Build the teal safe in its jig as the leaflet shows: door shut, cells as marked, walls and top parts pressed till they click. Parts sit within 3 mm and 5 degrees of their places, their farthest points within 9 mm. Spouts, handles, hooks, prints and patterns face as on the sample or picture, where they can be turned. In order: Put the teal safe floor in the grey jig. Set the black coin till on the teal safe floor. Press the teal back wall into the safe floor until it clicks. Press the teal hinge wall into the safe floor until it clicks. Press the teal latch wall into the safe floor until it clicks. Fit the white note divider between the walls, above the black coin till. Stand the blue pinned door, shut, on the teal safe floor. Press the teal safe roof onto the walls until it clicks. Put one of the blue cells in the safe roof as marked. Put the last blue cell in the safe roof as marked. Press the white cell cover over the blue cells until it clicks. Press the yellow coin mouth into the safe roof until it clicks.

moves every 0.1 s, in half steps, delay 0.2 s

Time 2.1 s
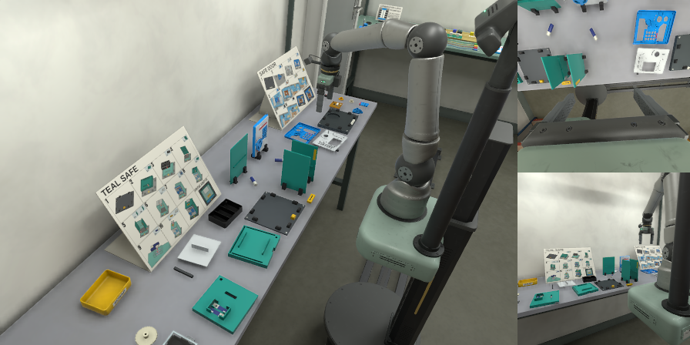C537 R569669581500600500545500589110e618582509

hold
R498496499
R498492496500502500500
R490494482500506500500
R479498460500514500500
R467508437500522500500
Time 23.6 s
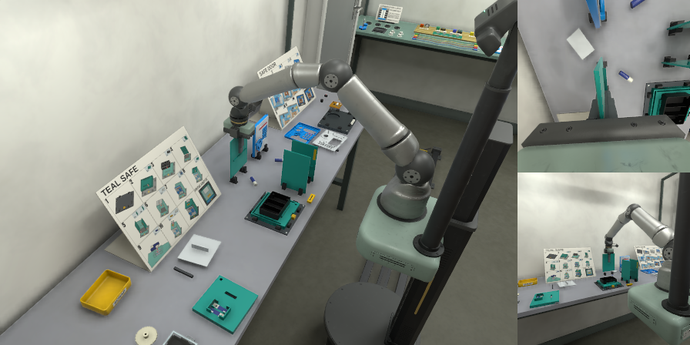C537 R490709560500600500589500455003e566612524

R547486411
R548494409e541456463
R547500411
R547504411498502499500
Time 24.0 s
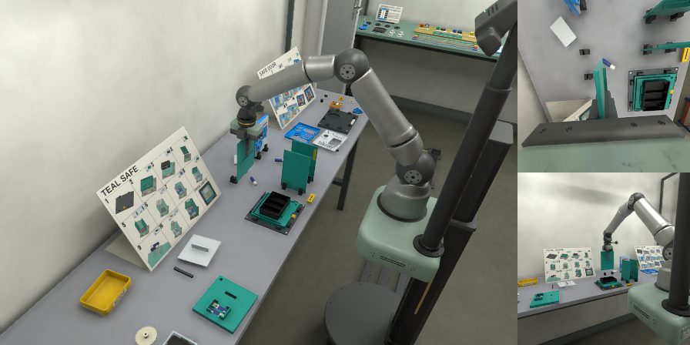C537 R499704542499600500589501455003e575601515

R545514414
R538524424
R526534450
R513540473
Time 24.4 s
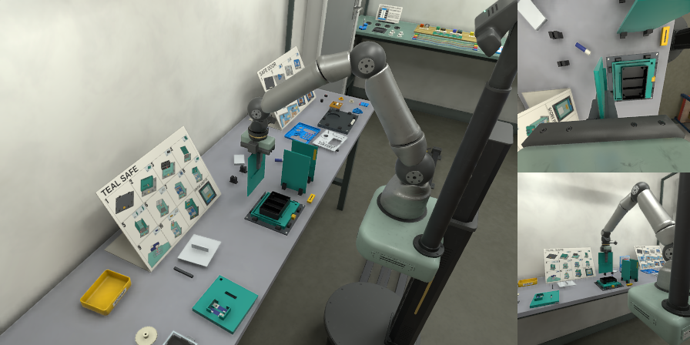C537 R508706523500600500589500454003e581595507

R505532489
R501518498
hold
hold
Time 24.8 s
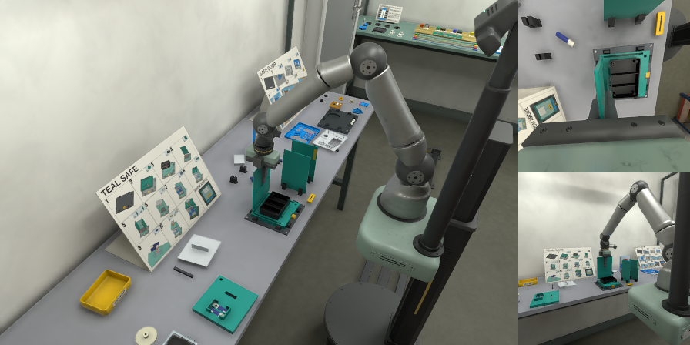C537 R511714517500600500589500454003e579596506

hold
R500504500
R499510502
R499514502
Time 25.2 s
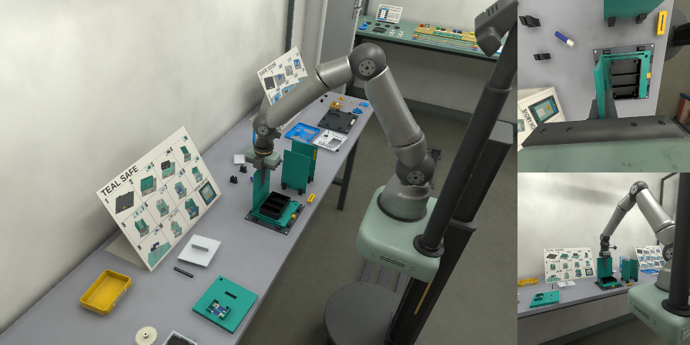C537 R511714517500600500589500454003e578596506

R500512500
R502508501
hold
R500500500
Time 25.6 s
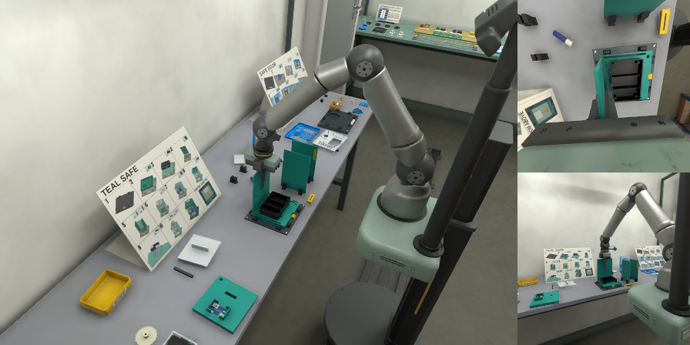C537 R511717517500600500589500454003e577597506

hold
hold
R500502500
R500506500
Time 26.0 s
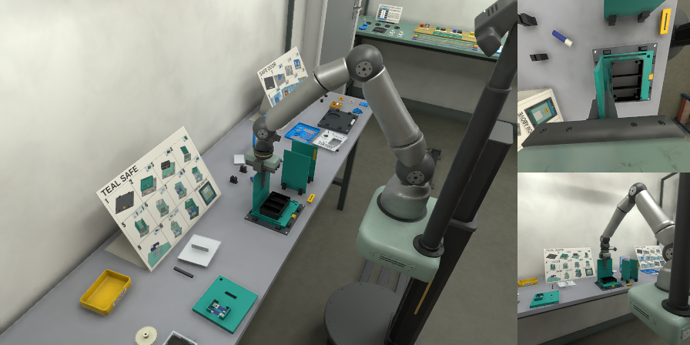C537 R511717517500600500589500454003e577597506

R500514500
R500518500
R500520500
R501524503
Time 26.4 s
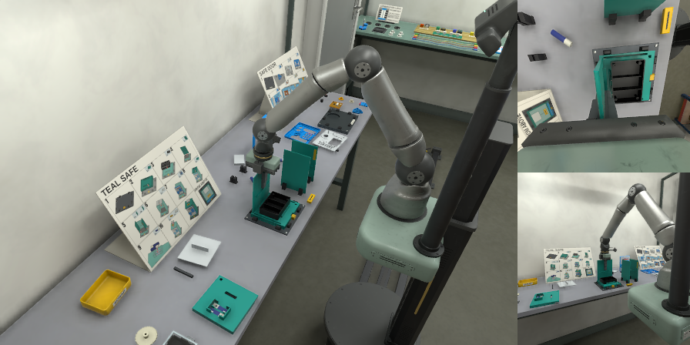C537 R511719517500600500589500454003e576598506

R501530503500500500500
R501532503
hold
hold
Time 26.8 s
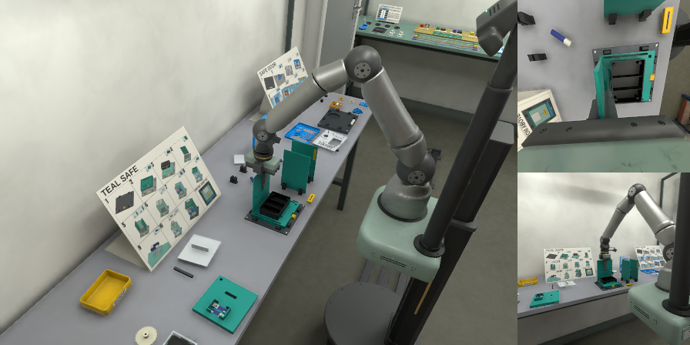C537 R511719517500600500589500454003e575598506

R501520503
R501510503
R501504503
R501502503500500500517
R501500503
R500500500
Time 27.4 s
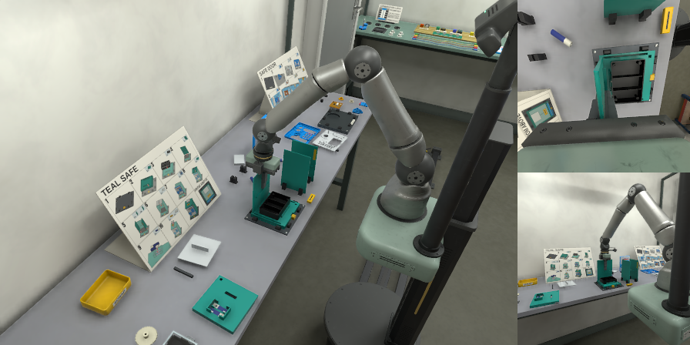C537 R511719517500600500589500454003e576598506

hold
hold
R500494500
R500484500
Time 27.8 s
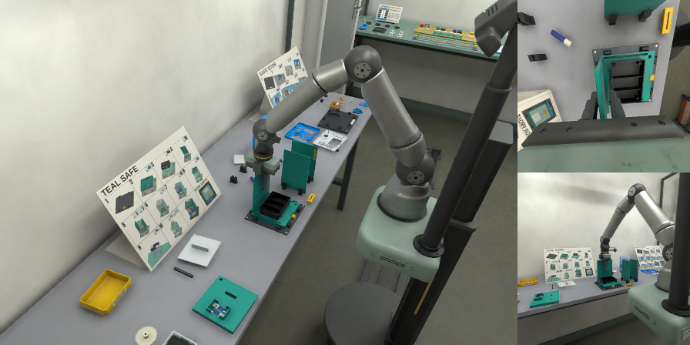C537 R511719517500600500589500454020e576598506

R500462500
R500440500
R500422500
R502414501
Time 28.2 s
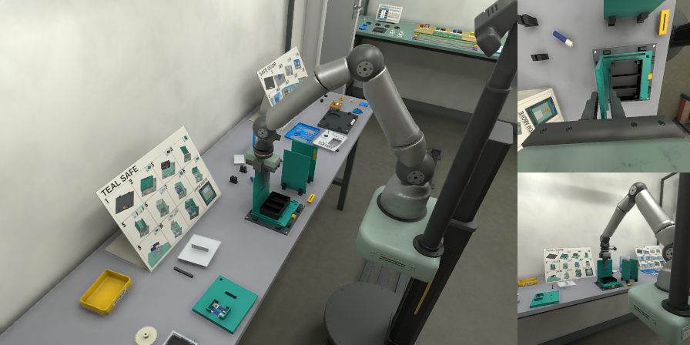C537 R511713517500600500589500454020e580595505

R506422506500494500500
R511440512500488500500
R519458522500478500500
R528470530500468500516
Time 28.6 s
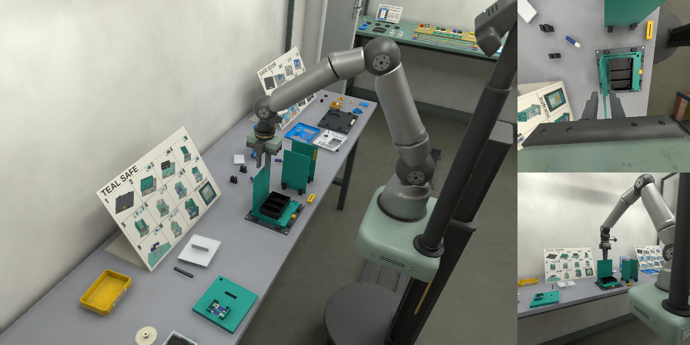C537 R512695518500600500590500457020e589590504

R533480536501464498500
R533488536501462498500
R532492535500464500500
R533492536500464500500
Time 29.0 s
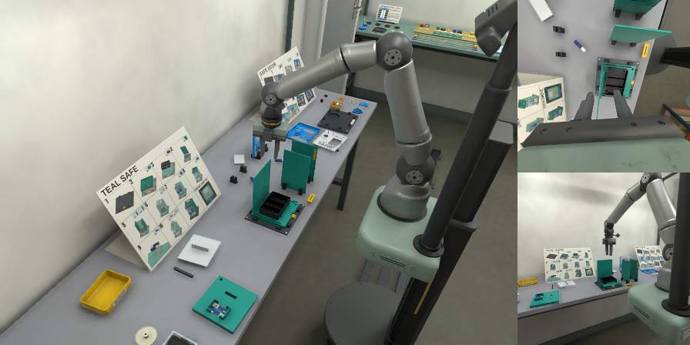C537 R518689525500600500598500480036e596587505

R533492536500464500500
R533494536500464500500
R533496536501464498500
R532496535501462498500
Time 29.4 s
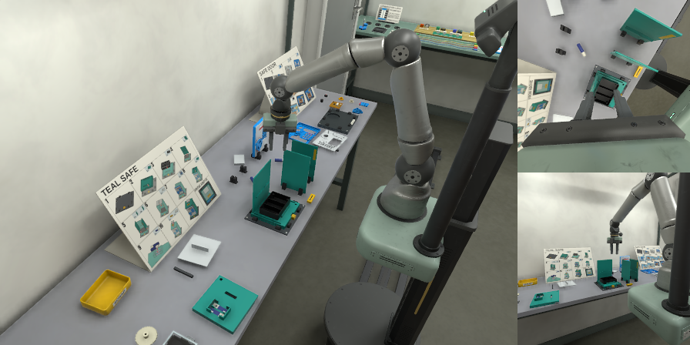C537 R526687533499600500600501508036e602585506

R532498535498462499500
R533498536498464499500
R533498536500464500500
R532498535502464501500
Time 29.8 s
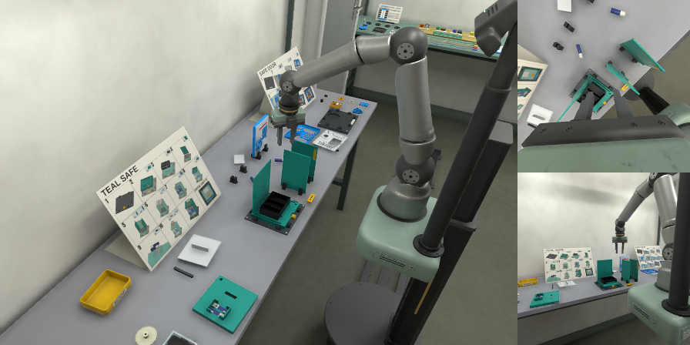C537 R533687541500600500593500536036e606585507

R533500536501464498500
R533502536501464498500
R533502536500464500500
R533504536500462500500
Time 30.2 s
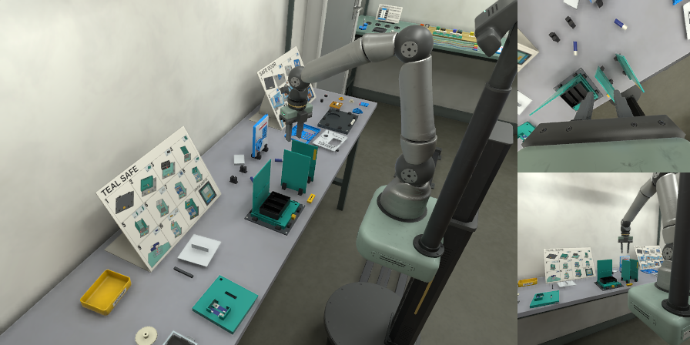C537 R541686549500600500579500561036e609584508

R532508535500462500500
R532512535500464500500
R530520531500468500500
R524528525501474498500
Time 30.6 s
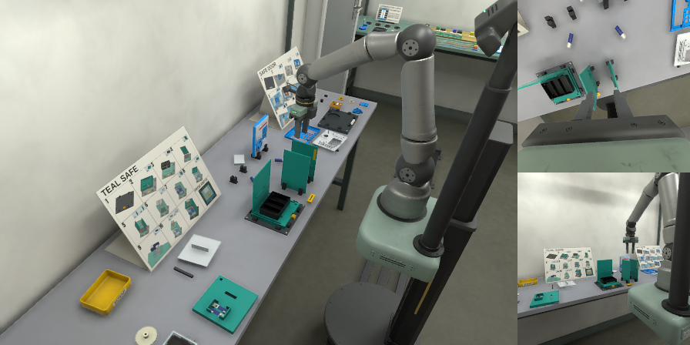C537 R548688557500600500559500581036e611584510

R512524515501486498500
R504516505500496500500
R500508500
hold
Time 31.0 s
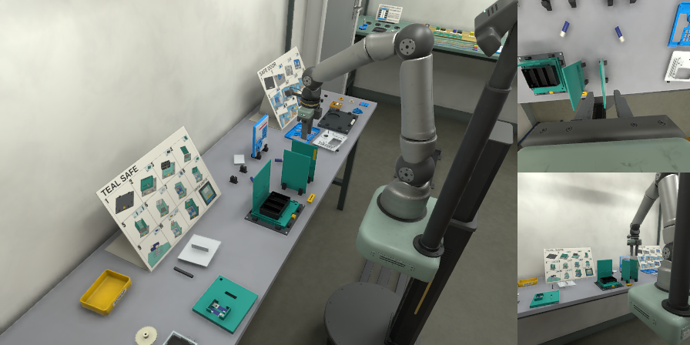C537 R552693562500600500545500589036e610584513

hold
R500506500
R500514500
R500536500
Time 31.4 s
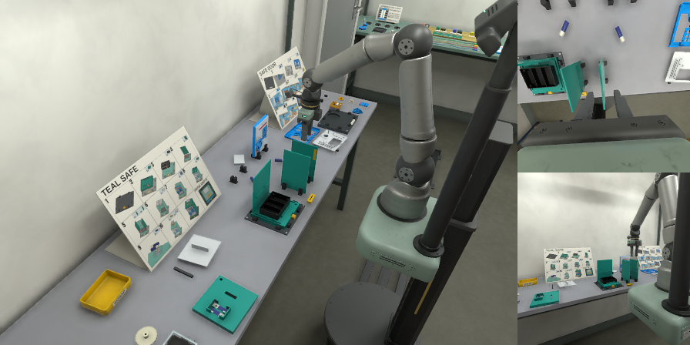C537 R552694562500600500546500589036e610585513

R500558500
R500572500e473516537
R500578500
R502576501
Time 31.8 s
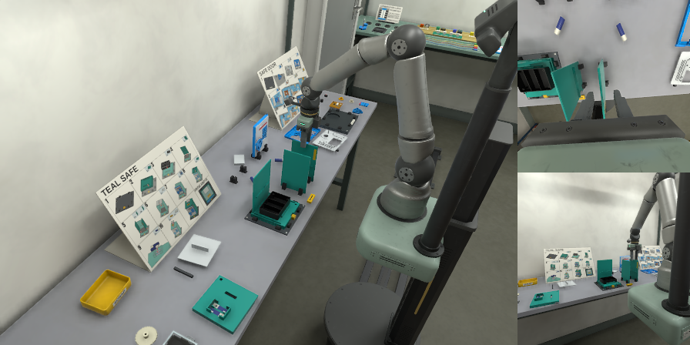C537 R552705562500600500546500589036e605587518

R500564500
R500542500
R500522500
hold
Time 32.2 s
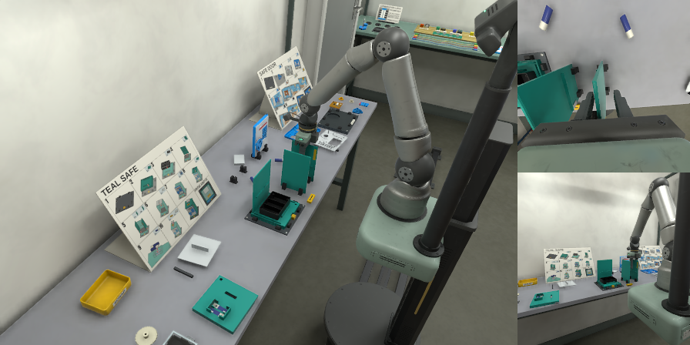C537 R553719562500600500546500589036e598592525

hold
R500500500500500500464
R500500500
hold
